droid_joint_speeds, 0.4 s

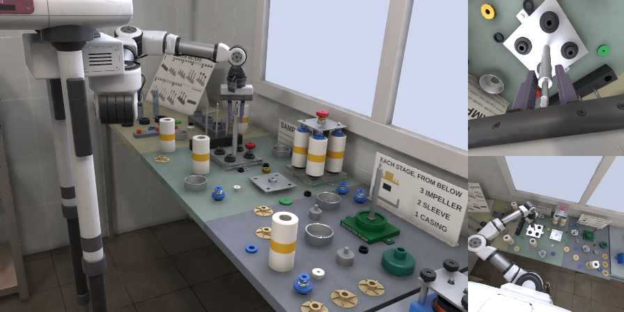R joints -73 110 91 107 71 82 -97, 694 146 161, 1 -1 -100, -90 45 -1, 27. Torso joints 664. Base. Camera -38 -1109 588, 47 80 -36, 87 -49 4

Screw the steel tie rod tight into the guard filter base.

[0.01, 0.00, 0.01, -0.02, -0.01, 0.01, -0.06, 0.90, 0.000, 0.000, 0.000, 0.000]
